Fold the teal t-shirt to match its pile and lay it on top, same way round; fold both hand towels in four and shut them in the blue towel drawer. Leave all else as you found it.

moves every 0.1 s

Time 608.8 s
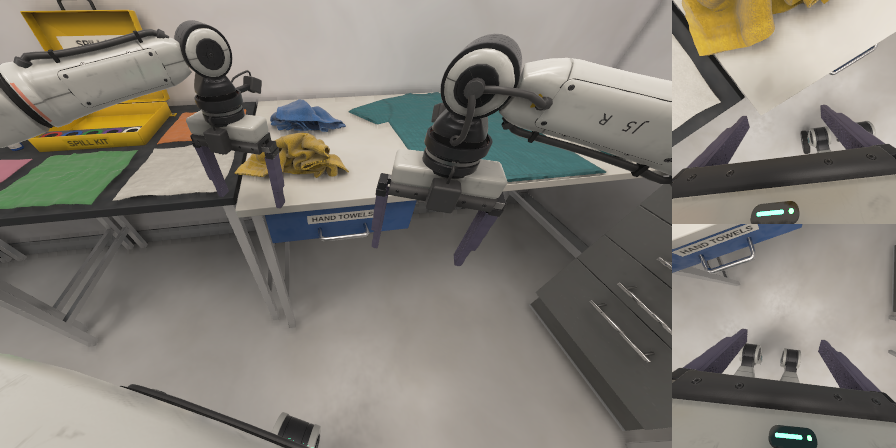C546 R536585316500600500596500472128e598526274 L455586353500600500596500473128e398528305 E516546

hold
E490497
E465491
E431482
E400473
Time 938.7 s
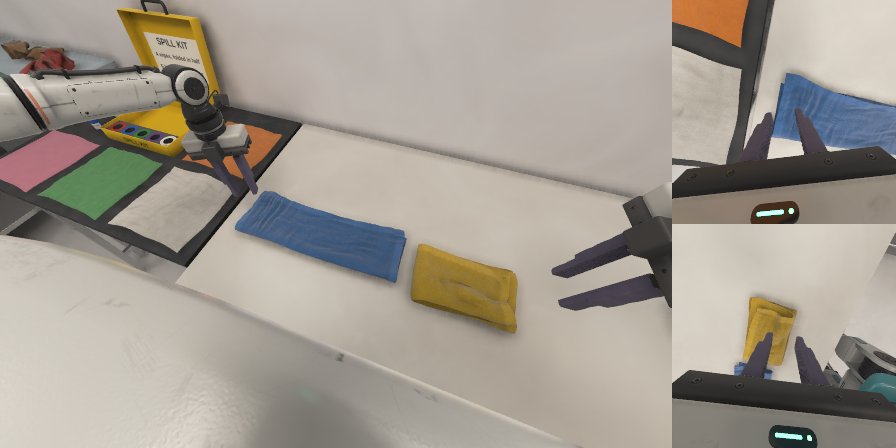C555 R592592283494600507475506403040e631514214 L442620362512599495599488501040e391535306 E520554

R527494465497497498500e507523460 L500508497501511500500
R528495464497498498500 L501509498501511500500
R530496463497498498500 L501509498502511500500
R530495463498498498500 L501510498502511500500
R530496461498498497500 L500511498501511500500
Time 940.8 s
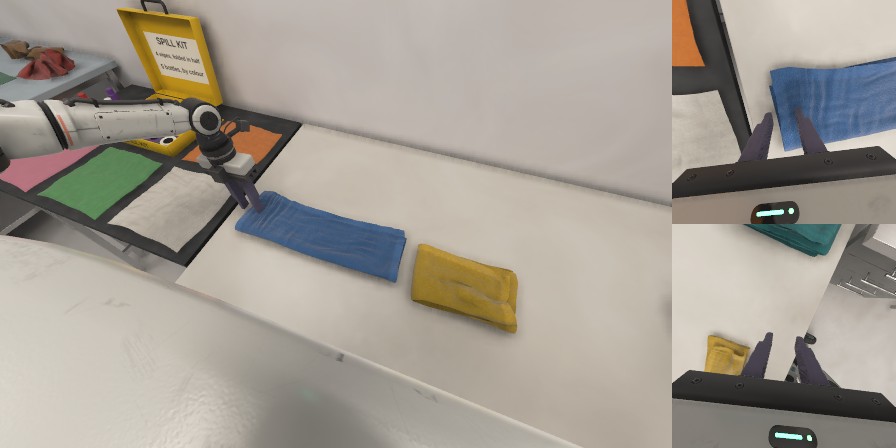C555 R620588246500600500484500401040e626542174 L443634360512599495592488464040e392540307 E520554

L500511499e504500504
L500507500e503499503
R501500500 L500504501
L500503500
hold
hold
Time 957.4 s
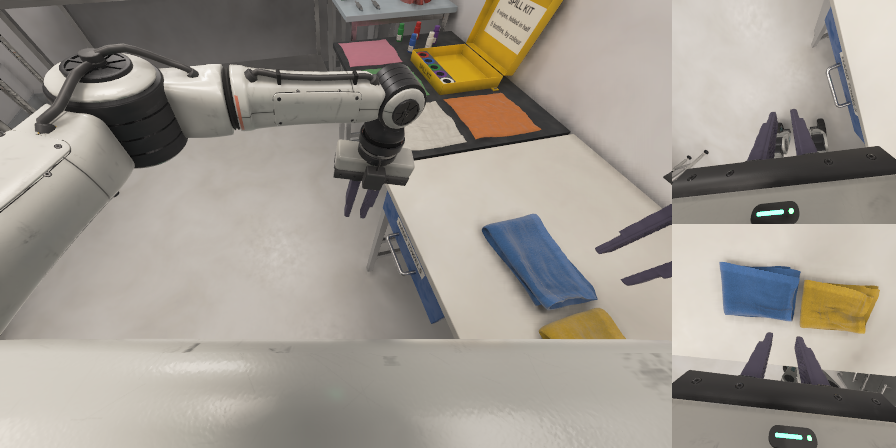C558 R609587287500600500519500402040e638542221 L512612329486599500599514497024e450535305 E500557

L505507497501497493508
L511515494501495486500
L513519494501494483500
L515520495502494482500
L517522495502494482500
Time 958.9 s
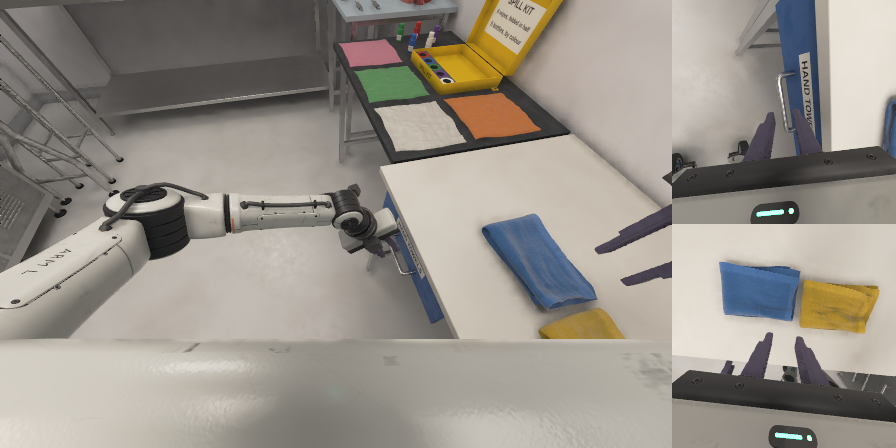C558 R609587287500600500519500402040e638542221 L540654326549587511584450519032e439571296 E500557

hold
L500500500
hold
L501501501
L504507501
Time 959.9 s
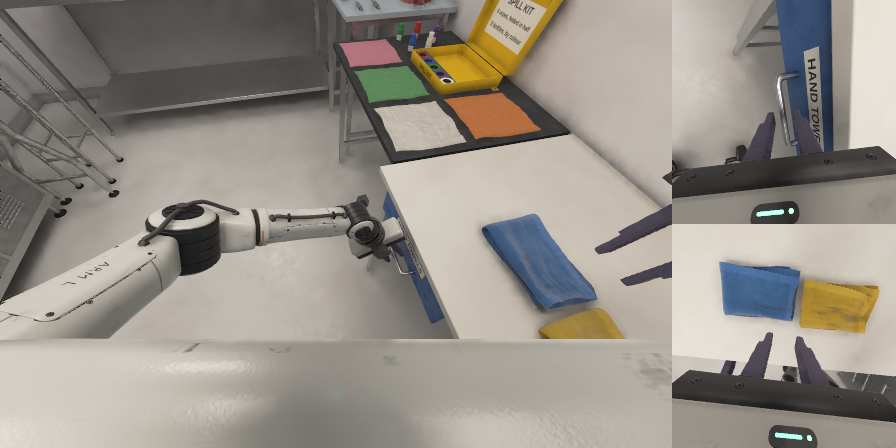C558 R609587287500600500519500402040e638542221 L545664327549587511584450519032e449576292 E500557

L505508501
hold
L500500501
hold
L500500500
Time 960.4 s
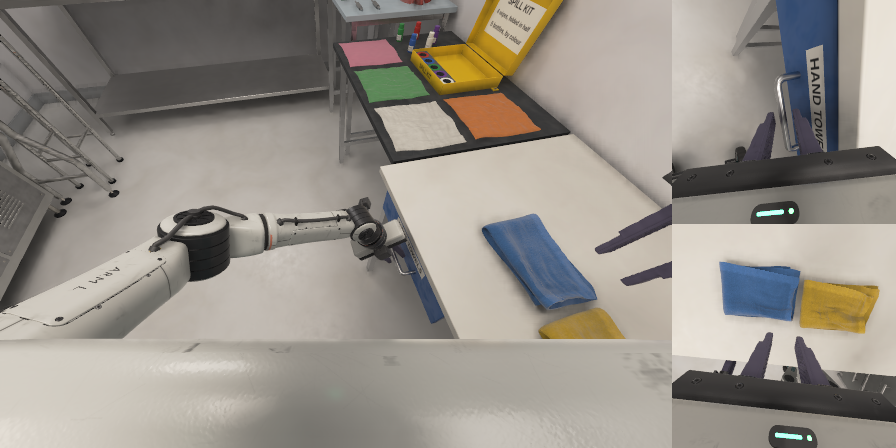C558 R609587287500600500519500402040e638542221 L547667327549587511584450519032e451577291 E500557

L500500500500500500468
hold
hold
hold
hold
hold
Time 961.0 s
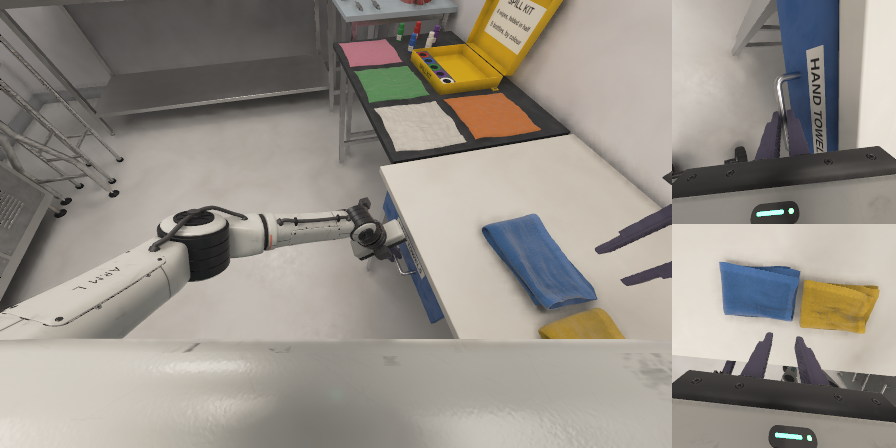C558 R609587287500600500519500402040e638542221 L546667327549586511584450519012e451577291 E500557

hold
hold
L498500499
L495500498
L492500498
L489499497
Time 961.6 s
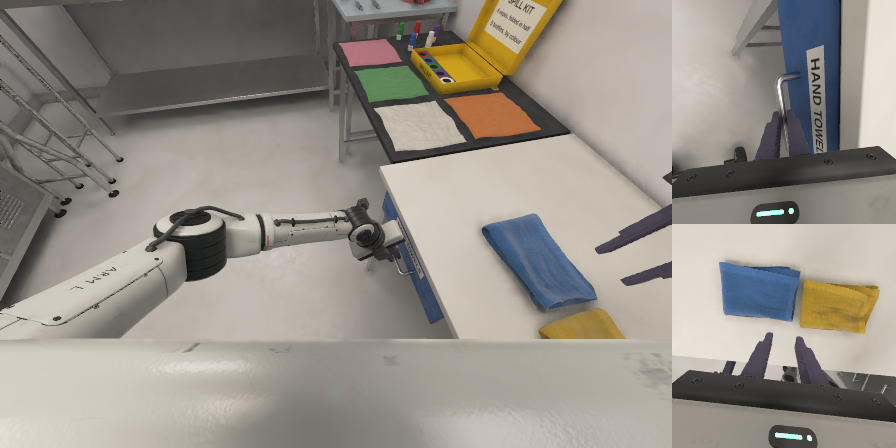C558 R608587286500600500519500402040e638542221 L545667327549586512584449520012e450578291 E500557

L485499496
L482499495
L481500495e483496505
L482500496
L484499496
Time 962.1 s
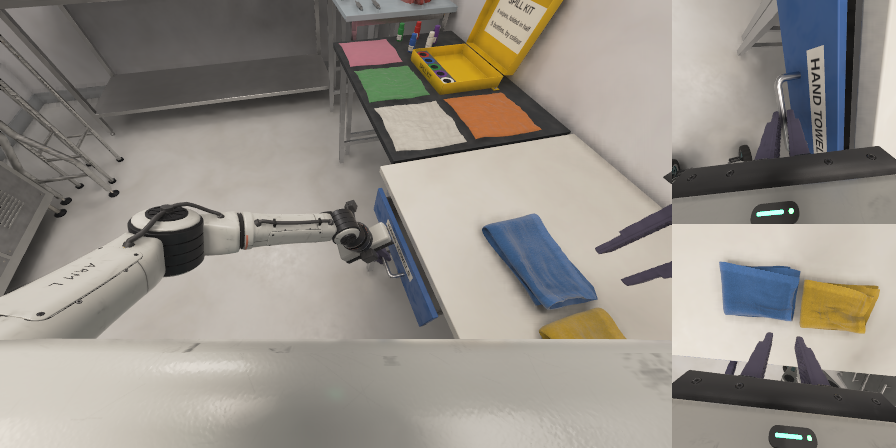C558 R609587287500600500519500402040e638542221 L537667325549586512584449520012e442577292 E500557

L486499496
L492499498
L497499499
hold
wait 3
L492499498
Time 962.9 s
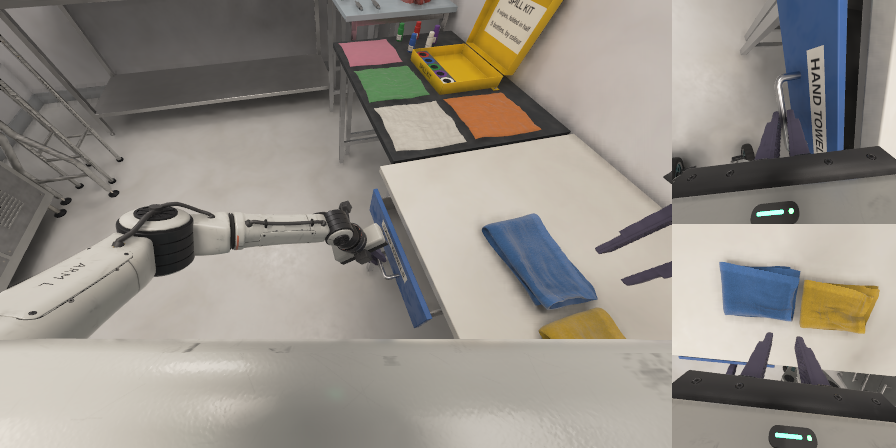C558 R609587287500600500519500402040e638542221 L534667325549587511584450520012e438576292 E500557

L485500496
L479499495
L477499495
L475500494
L473500494
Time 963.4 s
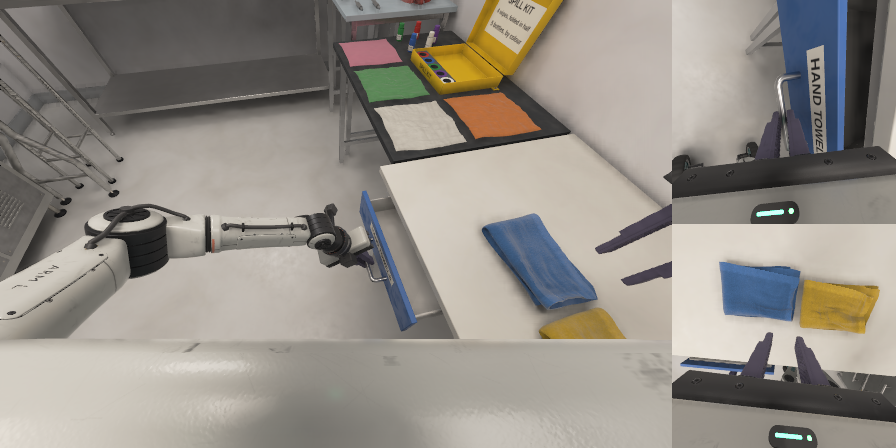C558 R609587287500600500519500402040e638542221 L524666322549586512584450520012e427576291 E500557

L471500494e474493497
L471500494
L471500494
L471500494
L473500494
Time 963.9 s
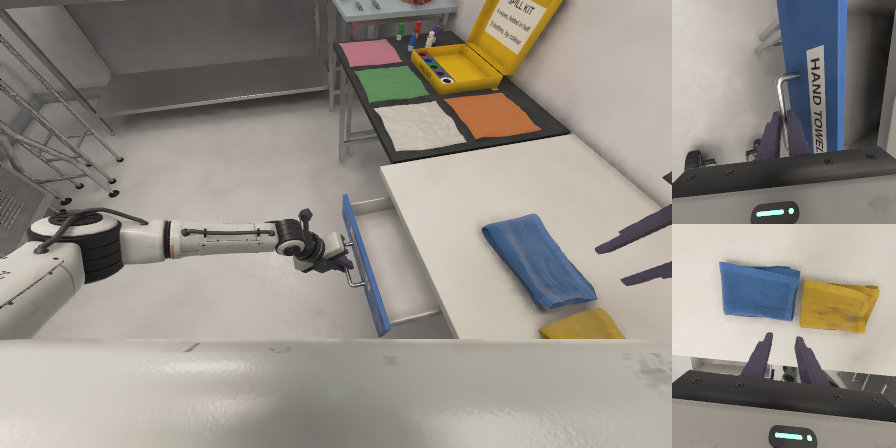C558 R609587287500600500519500402040e638542221 L509667319549586511584449520012e413574288 E500557

L476500495
L478500496
L480500496
L482500497
L484500497500501501500e489492499
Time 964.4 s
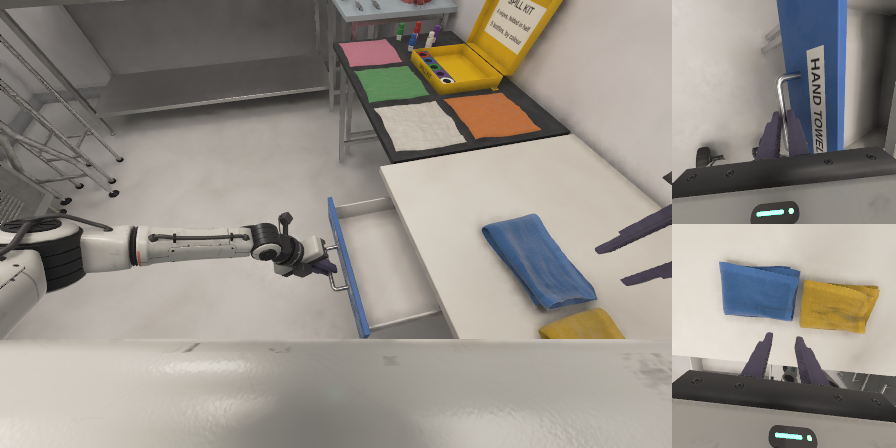C558 R609587287500600500519500402040e638542221 L498667316549586511584449520012e404572284 E500557

L485500498
L488500498
L492500499
hold
hold
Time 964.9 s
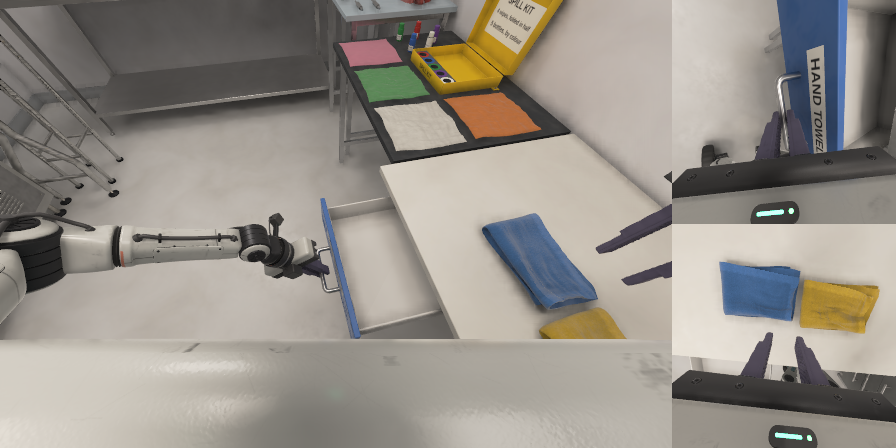C558 R609586287500600500519500402040e638542221 L493666315549587511584450520012e400570283 E500557

hold
L496500500
L492500499
hold
hold
hold
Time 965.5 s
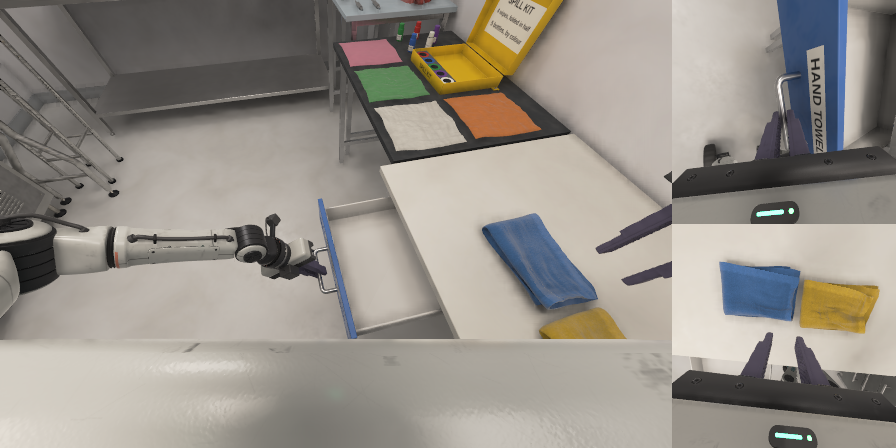C558 R609586287500600500519500402040e638542221 L491666315549587511584450520012e399569283 E500557

L495500500
L492500499
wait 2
L499500501
hold
L498500501
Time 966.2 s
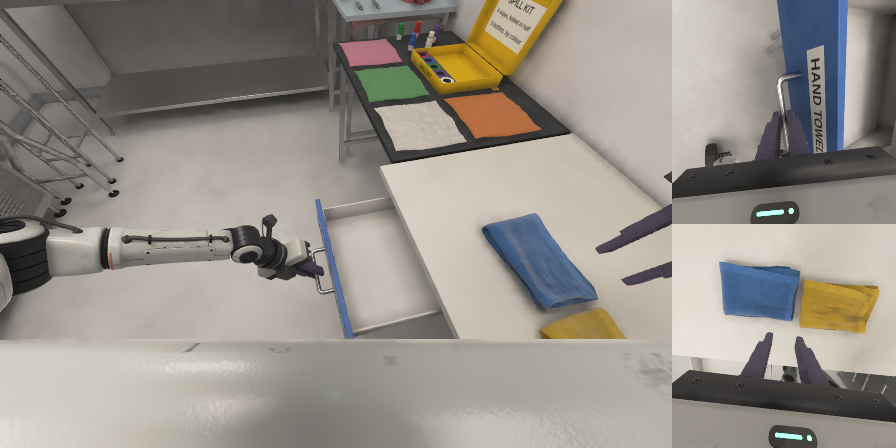C558 R609586287500600500519500402040e638542221 L489666314549587511584450520012e397569282 E500557

L495500500
L492500499
hold
hold
L499500501
hold
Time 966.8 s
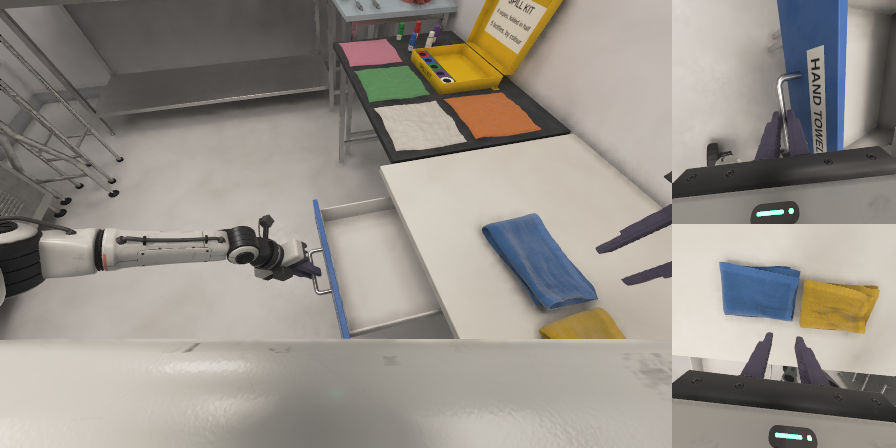C558 R609586287500600500519500402040e638542221 L487666314549587511584450520012e396568281 E500557

R500500504500500500506
R503501522499500500500
R506502540497500499500
R507504548497499499500
R507506547498499499500
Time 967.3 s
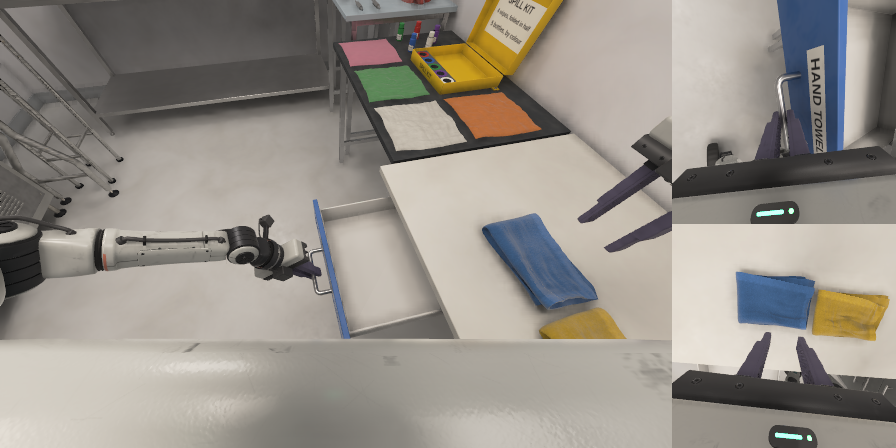C558 R611588303500600496519496402046e639531234 L487666314549587511584450520012e396568281 E500557

R507508544498499499500
R506510542498500499500e489477539
R505512538498500500500e487481537
R505513535498499499500e485486536
R505515531498499499500
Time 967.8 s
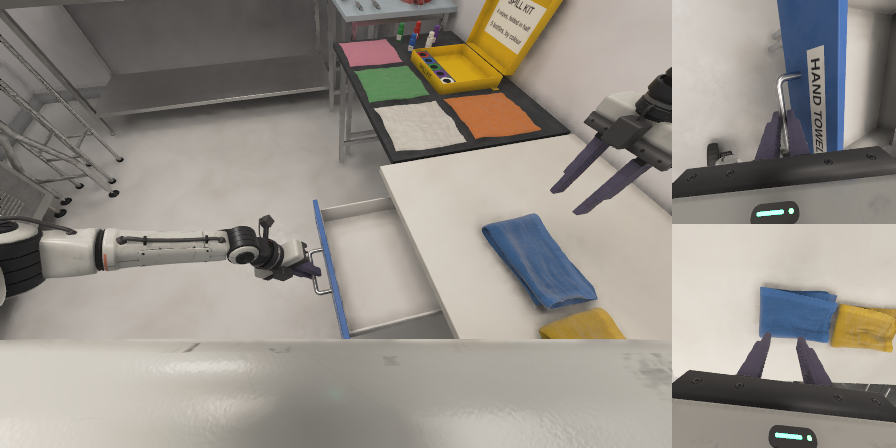C558 R614594324502599490520490403046e632519256 L487666314549587511584450520012e396568281 E500557

R504516528498499499500
R504517523498499499500
R503518519498500499500
R503519515498500499500
R502519511498499499500
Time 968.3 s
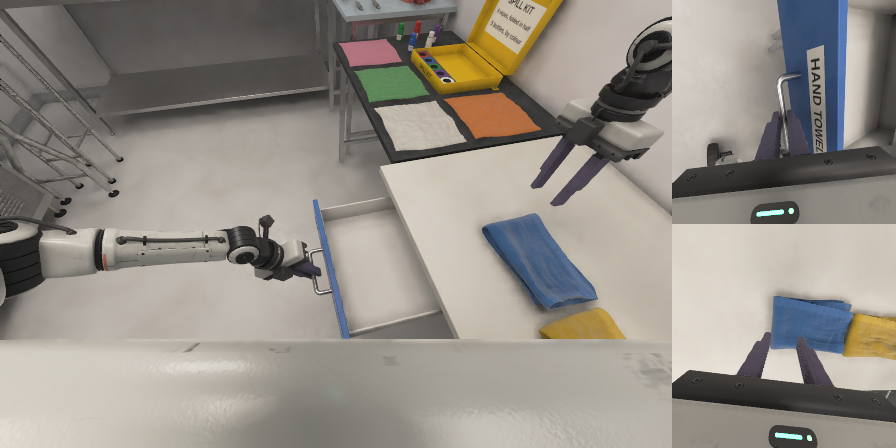C558 R616604335503599485521485403046e624520271 L487666314549587511584450520012e396568281 E500557

R501520507498499500500
R500521503498500500500
R500525501
R500530501
R501535500
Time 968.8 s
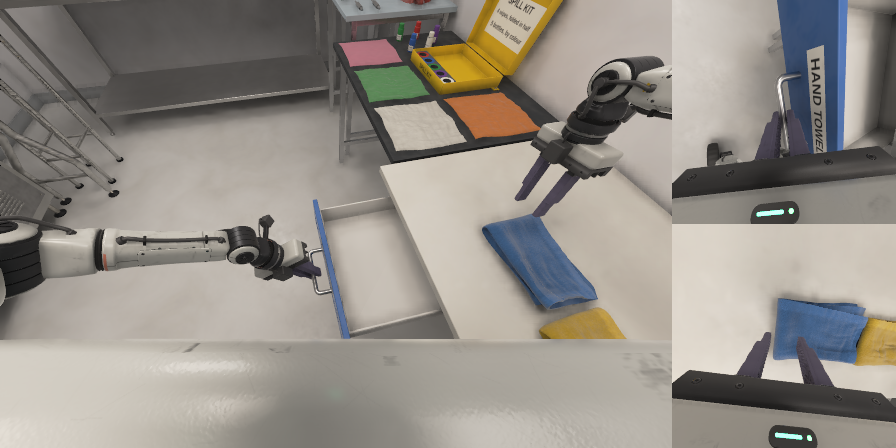C558 R616618336503598482521482404046e621526277 L487666314549587511584450520012e396568281 E500557

R500534500
R500521500
R500507500
hold
hold
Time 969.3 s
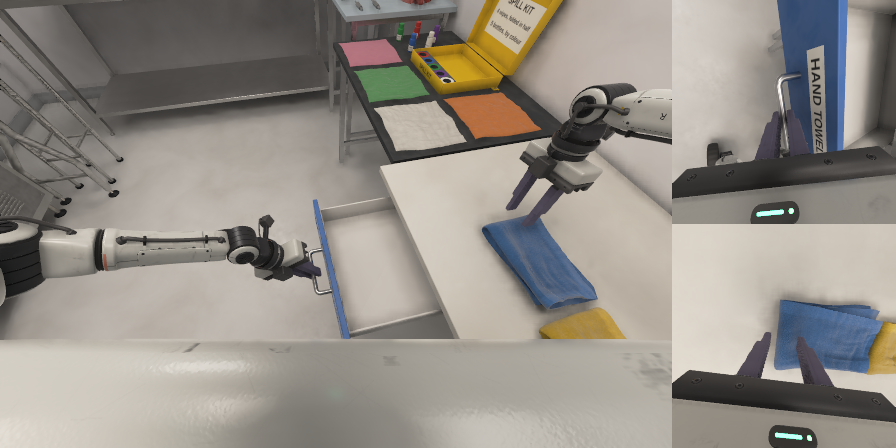C558 R616626336503598483521482404046e620530279 L487666314549587511584450520012e396568281 E500557

R499513498
R498525496
R499523497
R499514500
R499507500
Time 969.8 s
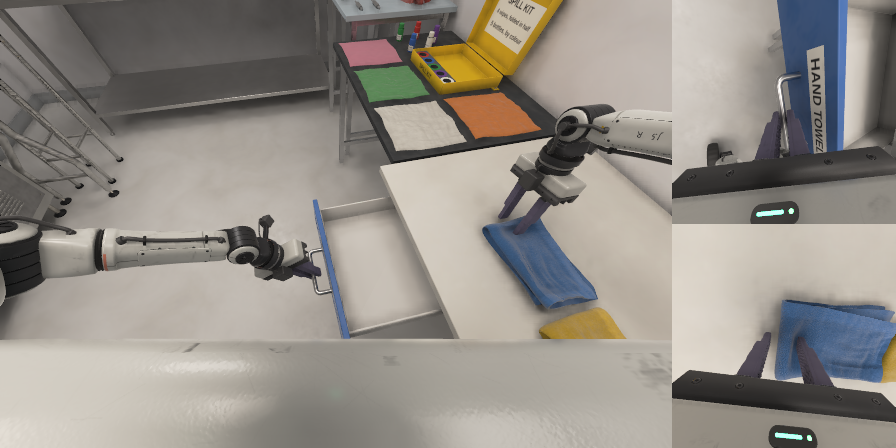C558 R616635335503598483521482404046e619534280 L487666314549587511584450520012e396568281 E500557

R500505500
hold
hold
hold
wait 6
R500503497498500499488
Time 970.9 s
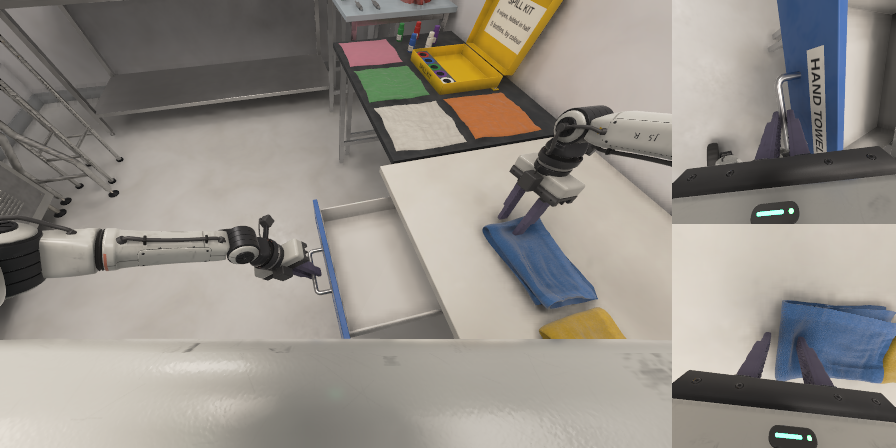C558 R616635335504598482521482404046e619535280 L487666314549587511584450520012e396568281 E500557

R501503495496500499500
R501502495496500499500
hold
hold
R500503500500500500497
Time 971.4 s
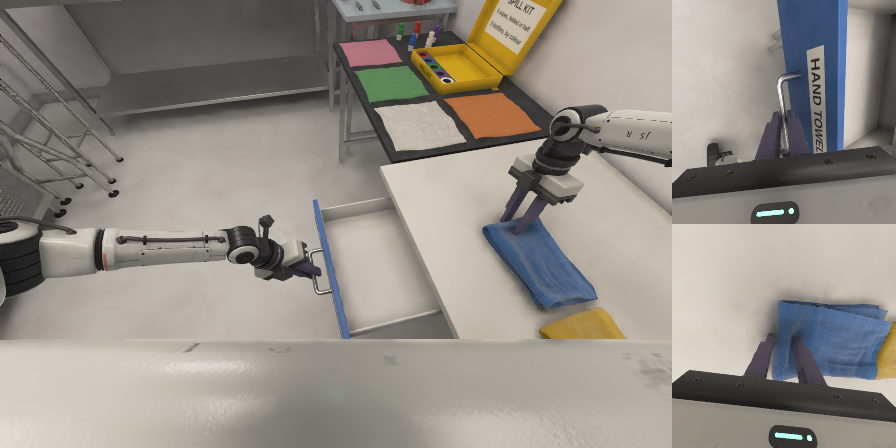C558 R616635334505597477521477405032e617535282 L487666314549587511584450520012e396568281 E500557

hold
hold
R501502497498500500490
R501502495496500499500
R501503496497500499500
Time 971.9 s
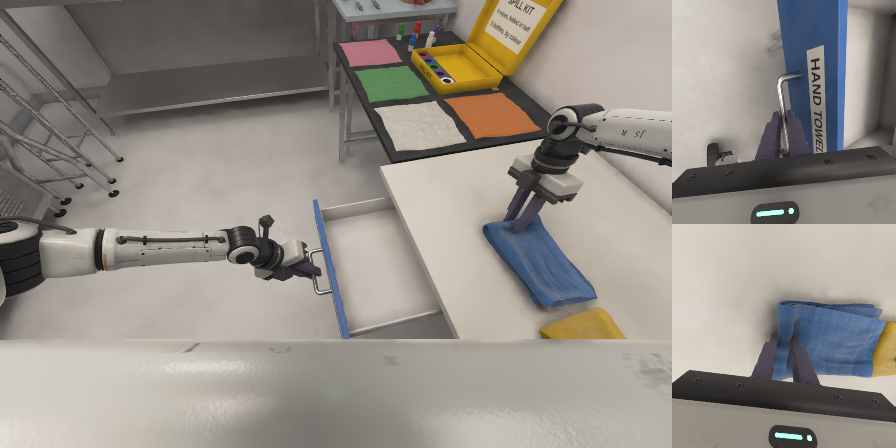C558 R616635333506596474521473406023e616536283 L487666314549587511584450520012e396568281 E500557

hold
R501503498499500500500
R501503498
hold
hold
R501502497498500499490
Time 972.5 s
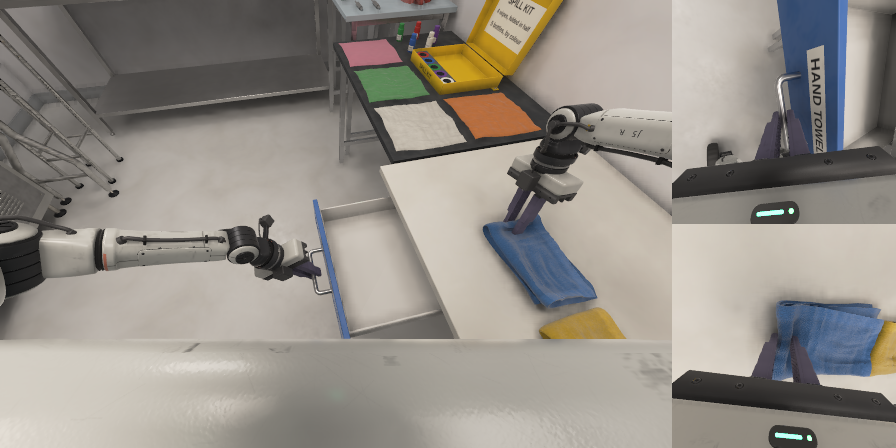C558 R616635332506596473520472406023e615536284 L487666314549587511584450520012e396568281 E500557

R501502495496500499490
R501502496497499500490
R501502497
R501502498500500500490
R501502499500501500491
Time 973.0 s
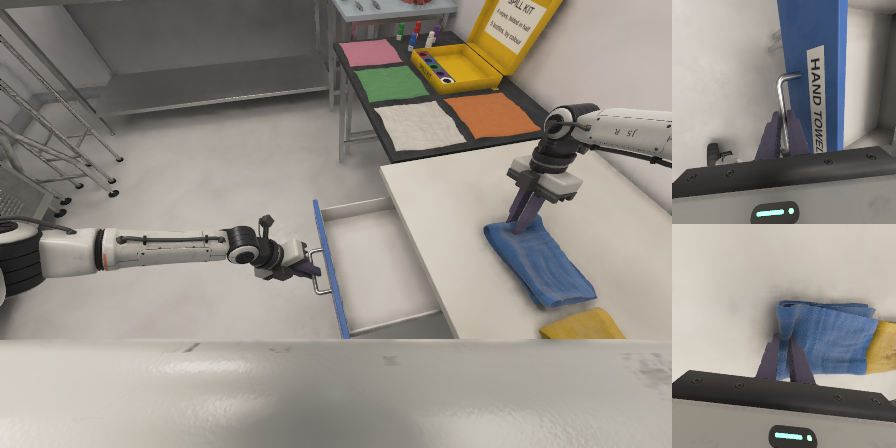C558 R616634331506595470521469407014e614536285 L487666314549587511584450520012e396568281 E500557

R501502499500500500492
R501503499500500500493
R501503499500500500493
R500503499500500500494
hold
R501503499
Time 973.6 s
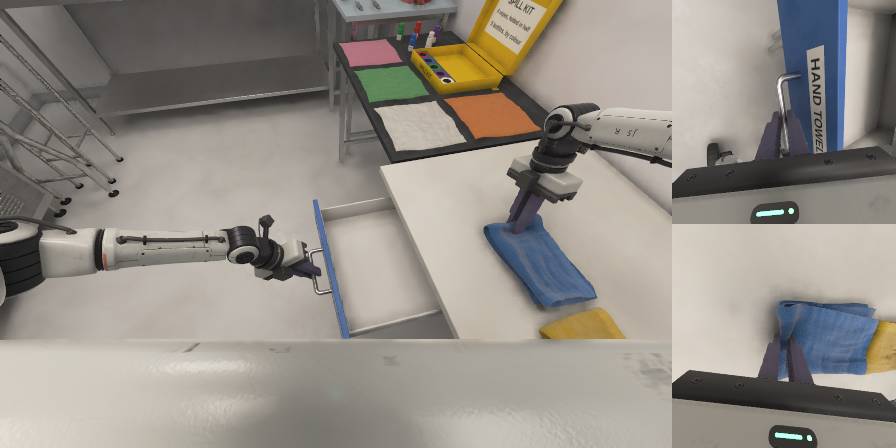C558 R617634332506595470521469407013e614536285 L487666314549587511584450520012e396568281 E500557

hold
hold
R501487497
R502472496502500500500
R502464495503501500494
R501463495502501501495
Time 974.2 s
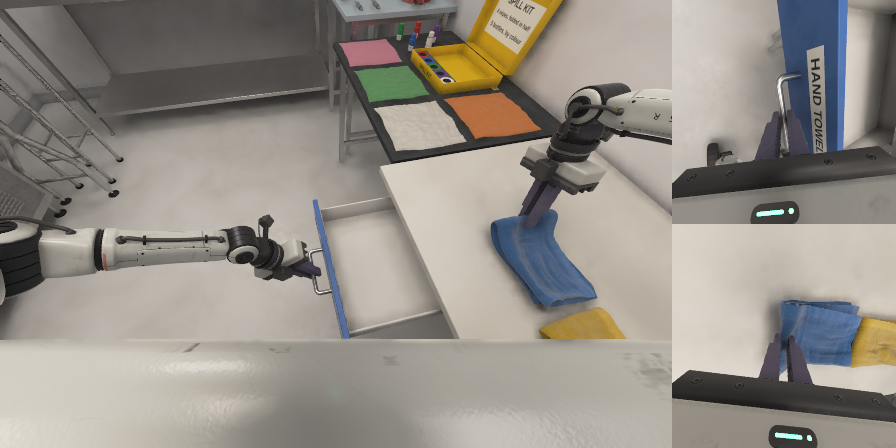C558 R617623330506596473520472406011e619530280 L487666314549587511584450520012e396568281 E500557

R500463495503500501495
R500463494504500501500
R500463492505500501500
R500464491505500501500
R498465490505500502500
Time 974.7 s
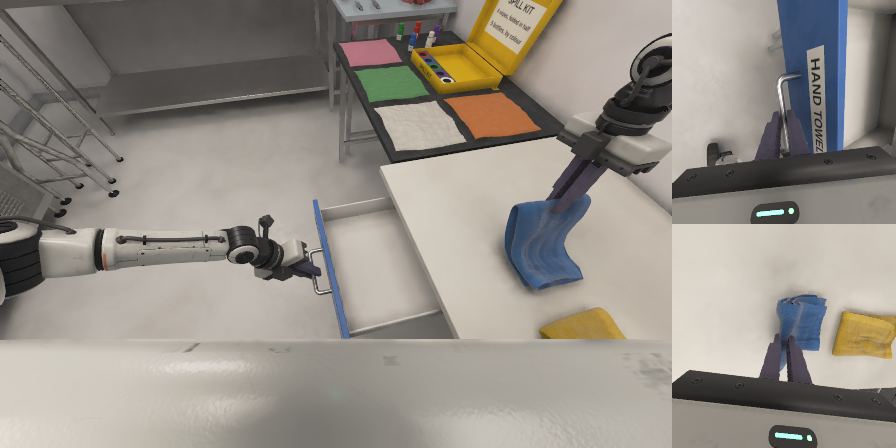C558 R617602326504598482521482404010e628522267 L487666314549587510584450520012e396568281 E500557

R498466489505500502500
R496466488505500501500
R492465488505500501500
R486465488505500501500
R482466488505500502500e505495484
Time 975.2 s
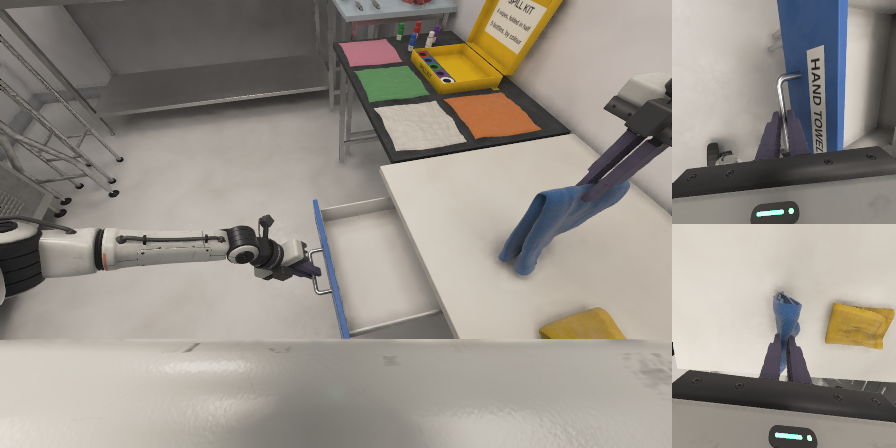C558 R612584319502600493521493403010e634521253 L487666314549587510584450520012e396568281 E500557

R478471488505500502500e504496486
R476478488505500502500e504499487
R474488488504500501500
R473496488503500501500
R470500489503500501500
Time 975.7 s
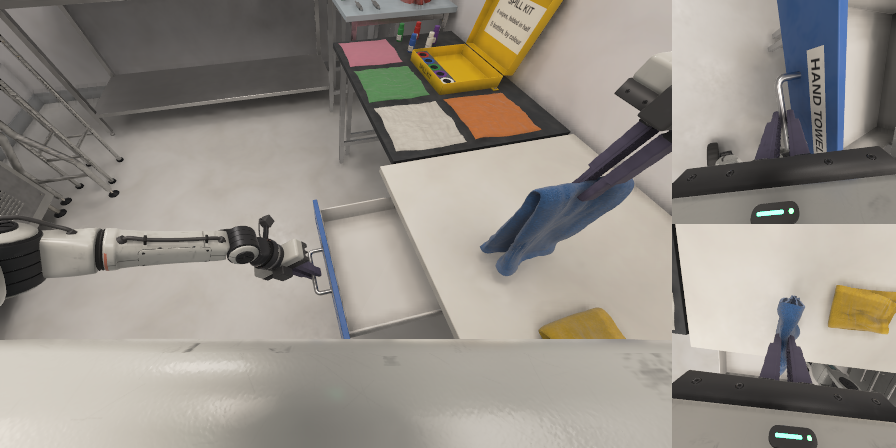C558 R599576313500600502521501402010e635520248 L487667314549587510584450520012e396568281 E500557

R467500490
R464500490502500501500
R462500490502500502500
R461500490502500502500e495489509
R461500490502500501500
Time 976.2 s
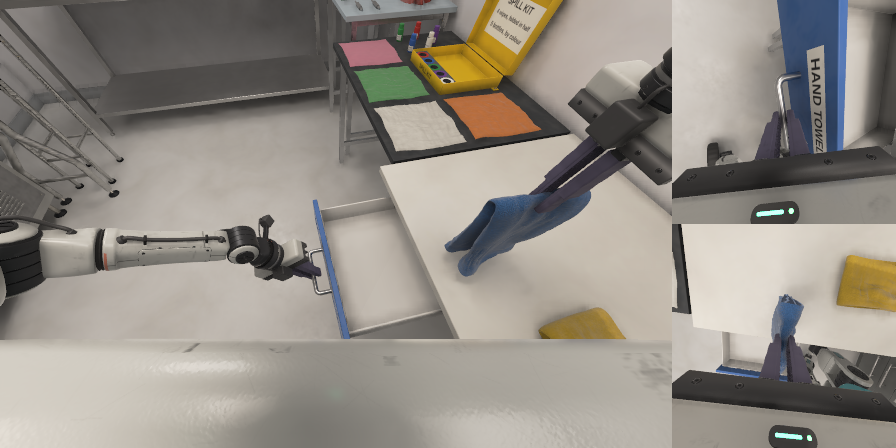C558 R578576307499600506521506402010e634517251 L487666314549587510584450520012e396568281 E500557

R461500491502500501500
R462500491502500501500
R462501491
R462502490501500501500
R460504490e481482523
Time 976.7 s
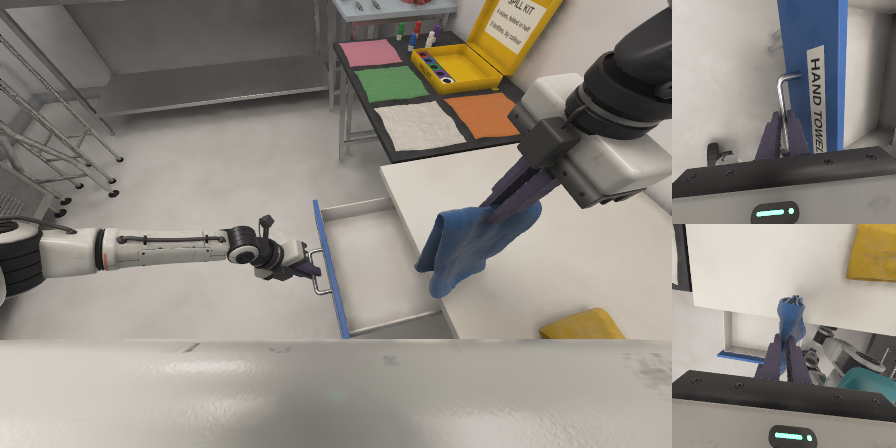C558 R557576302499600508521508403010e627509262 L487666314549587510584450520012e396568281 E500557

R458507489e476481526
R458511489e472484529
R459514490e470488530
R463517491e470491528
R469518492
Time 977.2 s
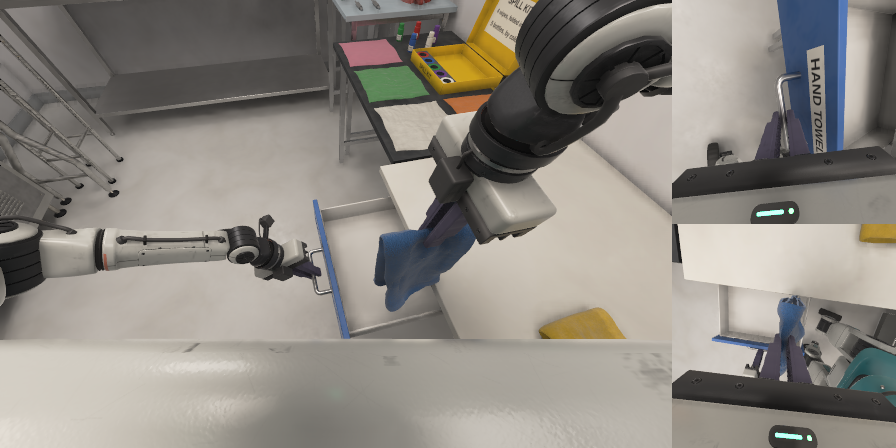C558 R536584296499600508521508403010e611501278 L487666314549587510584450520012e396568281 E500557

R478520495
R487521497499499501500
R494526498497499500500
R498531499496500499500
R500537501496500499500e491517514
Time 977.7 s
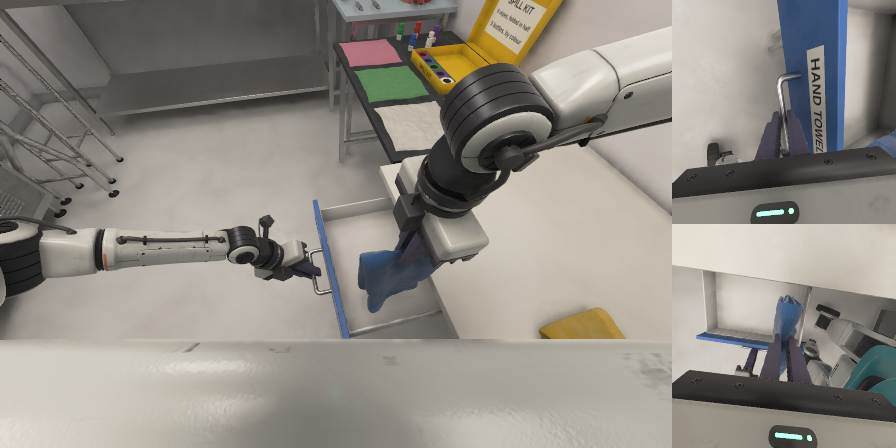C558 R531598295499600503522503402010e602505288 L487666314549587511584450520012e396568281 E500557

R500538501496500499500e492518513
R501524500497500500500e495512507
R501508500e501504501
R500500500e500501500
hold
